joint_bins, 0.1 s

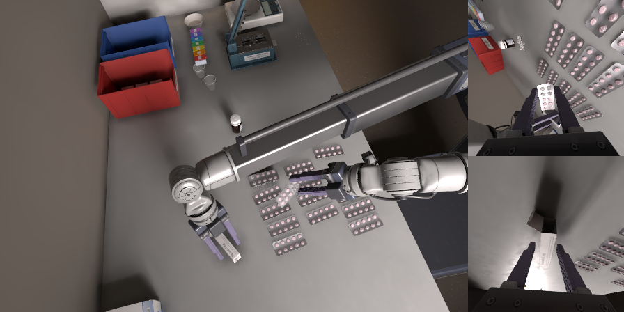R joints -13 238 231 23 -96 -106, 853 112 25, -18 36 -91, -87 -50 -2, 44. L joints -9 21 25 23 -45 42, 648 14 88, 66 -38 -65, -39 56 -73, 34. Torso joints 494. Camera 782 308 790, 1 -51 -86, -98 17 -12

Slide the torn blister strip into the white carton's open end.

128 128 128 126 128 128 140 128 128 128 128 128 128 96 128
